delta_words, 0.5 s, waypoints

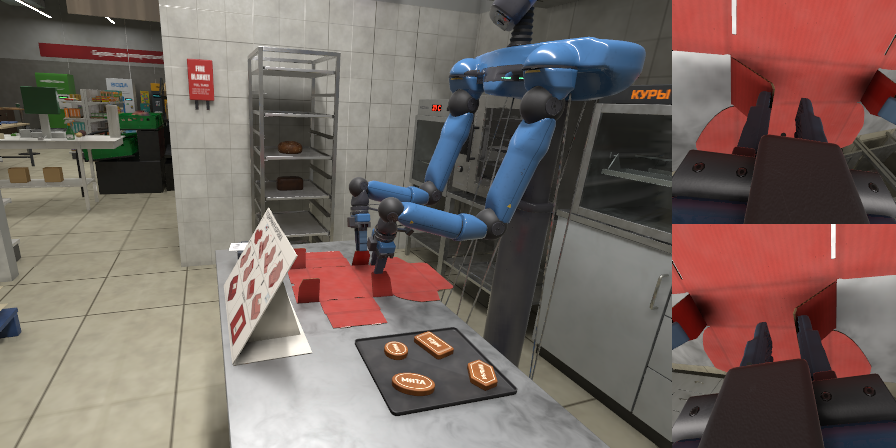R 114 507 1345, 8 94 -32, -22 33 92, 30. L 154 507 1180, -9 94 32, -23 -33 92, 29. Base. Camera 1398, 1 30 95, 100 -4 0

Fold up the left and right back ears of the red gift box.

R right 9 down 59 near 41 tipnear 6 tipright 1 close 1 L left 10 down 60 away 40 tipaway 5 tipleft 1 open 1 B500500500
